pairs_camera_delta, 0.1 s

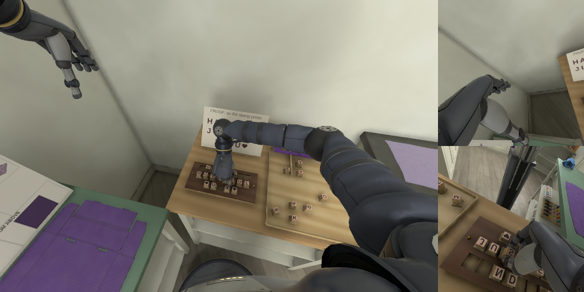R 50 139 688, 24 59 77, -24 81 -54, 5, tips 16 33 124, 17 61 125, 7 45 63, -10 43 56, -22 42 51. L -300 -151 375, 0 64 77, 21 75 -63, 96, tips 15 12 123, 21 -106 124, 4 -106 125, -13 -107 122, -28 -104 102. Base. Camera 665, 0 -64 -77

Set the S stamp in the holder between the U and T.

R: position x=+2 y=+2 z=+4 rotation rx=-0.8 ry=-4.0 rz=+2.8 grip=-5 thumb thumb_x=+2 thumb_y=+15 thumb_z=-5 index index_x=+2 index_y=-15 index_z=-5 middle middle_x=+0 middle_y=+0 middle_z=+0 ring ring_x=+0 ring_y=+0 ring_z=+0 little little_x=+0 little_y=+0 little_z=+0 | L: position x=+0 y=+0 z=+0 | base forward=+0 left=+0 turn_left=+0.0
